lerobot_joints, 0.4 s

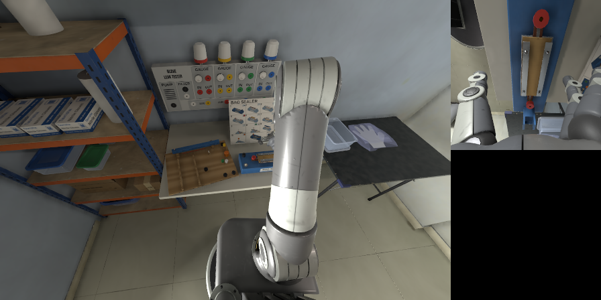R joints -8 30 -22 114 1 43 -39, 542 -107 964, 1 -6 -100, 99 13 0, 152, tips 0 -92 176, 30 124 157, 0 89 178, -30 125 157. Torso joints 821. Base. Camera 15 158 1683, 61 1 -79, 2 -100 0
{"j1.pos": -7.6, "j2.pos": 30.1, "j3.pos": -21.7, "j4.pos": 114.2, "j5.pos": 1.1, "j6.pos": 43.1, "j7.pos": -39.5, "grip.pos": 100, "thumb_x.pos": 0.0, "thumb_y.pos": -92.5, "thumb_z.pos": 176.3, "index_x.pos": 30.3, "index_y.pos": 124.2, "index_z.pos": 157.3, "middle_x.pos": 0.0, "middle_y.pos": 89.1, "middle_z.pos": 178.2, "ring_x.pos": -30.3, "ring_y.pos": 124.7, "ring_z.pos": 157.0, "t1.pos": 820.9, "forward.pos": 0.0, "left.pos": 0.0, "turn_left.pos": 0.0}

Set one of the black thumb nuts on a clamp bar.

{"j1.pos": -8.5, "j2.pos": 28.6, "j3.pos": -21.7, "j4.pos": 114.9, "j5.pos": 0.3, "j6.pos": 44.0, "j7.pos": -39.3, "grip.pos": 87, "thumb_x.pos": 0.0, "thumb_y.pos": -79.4, "thumb_z.pos": 176.2, "index_x.pos": 30.3, "index_y.pos": 124.1, "index_z.pos": 157.4, "middle_x.pos": 0.0, "middle_y.pos": 75.1, "middle_z.pos": 178.5, "ring_x.pos": -30.3, "ring_y.pos": 124.6, "ring_z.pos": 157.1, "t1.pos": 820.9, "forward.pos": 0.0, "left.pos": 0.0, "turn_left.pos": 0.0}
